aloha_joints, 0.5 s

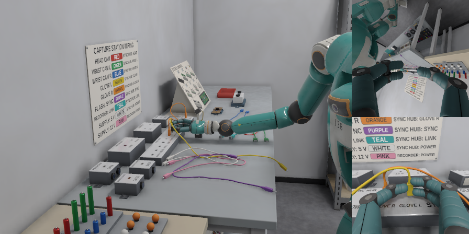R joints -8 39 24 77 -115 -12 -112, 392 -744 860, 83 -55 0, -55 -83 2, 5, tips 0 -13 129, 12 8 132, -12 11 132. L joints 39 72 -15 89 124 -94 -147, 416 307 1000, -13 -74 -66, 97 6 -25, 25, tips 0 22 129, 12 -21 130, -12 -21 130. Torso joints 475. Base. Camera 865 718 1275, -31 -92 -24, -94 33 -3
[0.675, 1.260, -0.262, 1.557, 2.158, -1.641, -2.574, 0.20, 0.000, 0.022, 0.129, 0.012, -0.021, 0.130, -0.012, -0.021, 0.130, -0.133, 0.688, 0.416, 1.349, -2.000, -0.204, -1.962, 0.04, 0.000, -0.013, 0.129, 0.012, 0.008, 0.132, -0.012, 0.011, 0.132, 0.475, 0.000, 0.000, 0.000]

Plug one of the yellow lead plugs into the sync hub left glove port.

[0.680, 1.261, -0.262, 1.560, 2.157, -1.640, -2.569, 0.20, 0.000, 0.022, 0.129, 0.012, -0.021, 0.131, -0.012, -0.022, 0.131, -0.129, 0.702, 0.380, 1.316, -2.006, -0.234, -1.931, 0.00, 0.000, 0.008, 0.114, 0.012, -0.010, 0.119, -0.012, -0.009, 0.119, 0.475, 0.000, 0.000, 0.000]
